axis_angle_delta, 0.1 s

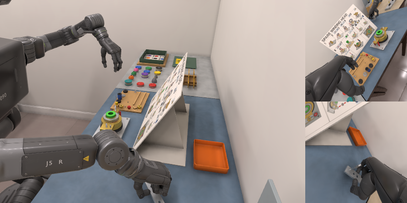R 643 -328 22, 7 -12 -99, 92 40 2, 9, tips 18 30 106, 18 63 108, 6 44 65, -10 41 58, -22 41 52. L 434 274 162, 0 0 -100, -81 58 0, 61, tips 15 -9 124, 24 -85 126, 6 -85 125, -10 -40 66, -21 -40 59. Base. Camera 619 -703 533, 2 87 -50, 100 -1 3

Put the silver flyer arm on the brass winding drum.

right position: -2.5 2.2 1.0; rotation: 0.01 0.06 1.00 4.9; gripper: 0.4; thumb: 0.0 0.2 -0.2; index: 0.1 -0.4 -0.2; middle: 0.0 0.0 0.0; ring: 0.0 0.0 0.1; little: 0.0 0.0 0.0
left position: 0.0 0.0 0.0; thumb: 0.0 0.0 0.0; index: 0.0 0.0 0.0; middle: 0.0 0.0 0.0; ring: 0.0 0.0 -0.1; little: -0.1 0.0 -0.1
